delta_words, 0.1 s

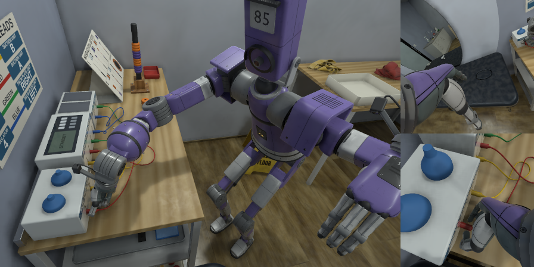R -293 709 409, -25 76 -61, -16 58 79, 14, tips 17 27 106, 17 67 108, 6 43 72, -10 41 63. L 281 352 218, 0 100 0, 78 0 62, 96, tips 15 12 123, 21 -106 124, 4 -106 125, -13 -107 122. Base. Camera 1517, 5 64 76, 100 -8 0

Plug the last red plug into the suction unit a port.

R right 8 up 20 away 10 tipaway 0 open 1t500500500i500500500m500500502r500500501 L right 0
